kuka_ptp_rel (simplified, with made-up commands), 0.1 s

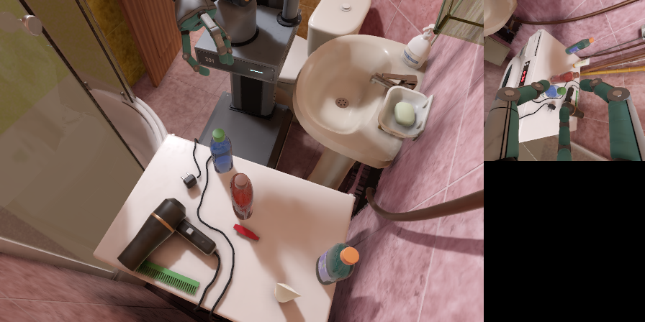R joints 13 -3 141 -84 -57 128, 433 106 295, 50 65 -57, 86 -30 41, 54, tips 0 -35 147, 31 18 146, -31 18 146. Torso joints 539. Camera 876 327 741, -44 -18 -88, -34 94 -2

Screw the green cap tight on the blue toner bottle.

END
